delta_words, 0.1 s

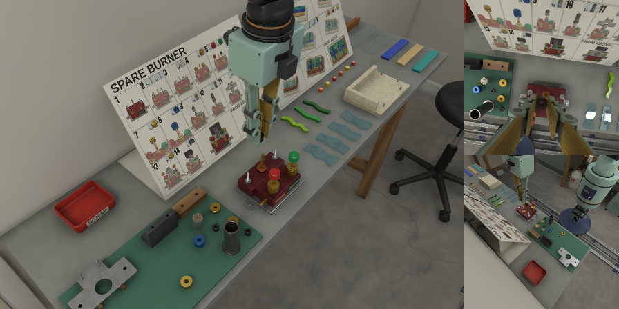R 60 577 617, -1 100 1, 67 0 74, 23. Camera 753, 0 73 69, 100 0 0

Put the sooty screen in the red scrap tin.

R left 42 up 10 near 18 tipright 1 close 23
